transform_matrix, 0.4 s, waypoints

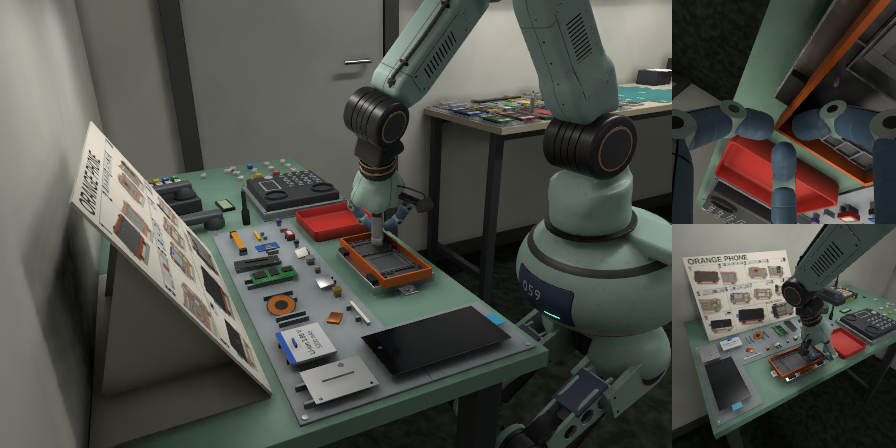R 359 -84 26, -19 -36 -91, 98 -5 -19, 16, tips 0 -16 133, 14 7 133, -14 8 132. Base. Camera 739 673 394, -34 -86 -38, -92 38 -4
matrix: -0.023 0.981 -0.192 0.359 0.934 -0.048 -0.355 -0.084 -0.358 -0.188 -0.915 0.026; gripper: 0.016; thumb: 0.000 -0.016 0.133; index: 0.014 0.007 0.133; middle: -0.014 0.008 0.132
base: 0.000 0.000 0.000

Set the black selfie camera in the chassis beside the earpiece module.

matrix: 0.096 0.983 -0.155 0.388 0.940 -0.141 -0.312 -0.098 -0.328 -0.116 -0.937 0.045; gripper: 0.019; thumb: 0.000 -0.017 0.133; index: 0.016 0.008 0.133; middle: -0.015 0.009 0.133
